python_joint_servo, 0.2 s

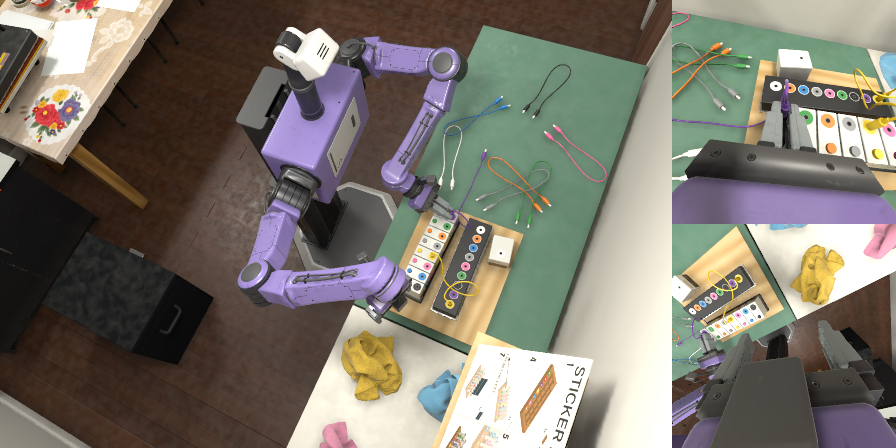R joints 154 66 52 91 -7 -147 101, 442 -420 1208, 0 0 -100, -36 -93 0, 94. L joints 106 6 61 118 7 98 92, 467 -52 942, 83 -9 -55, -10 -99 0, 12. Torso joints 749. Base. Camera 634 -662 2490, -29 27 -92, 91 39 -17
right.servo_j([2.693, 1.157, 0.905, 1.582, -0.130, -2.561, 1.762])
right.gripper.move(0.094)
left.servo_j([1.850, 0.097, 1.065, 2.063, 0.114, 1.719, 1.613])
left.gripper.move(0.012)
torso.move(0.749)
base.move(0.000, 0.000, 0.000)

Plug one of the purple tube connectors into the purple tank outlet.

right.servo_j([2.696, 1.159, 0.904, 1.588, -0.129, -2.562, 1.765])
left.servo_j([1.856, 0.100, 1.067, 2.069, 0.116, 1.724, 1.611])
left.gripper.move(0.000)
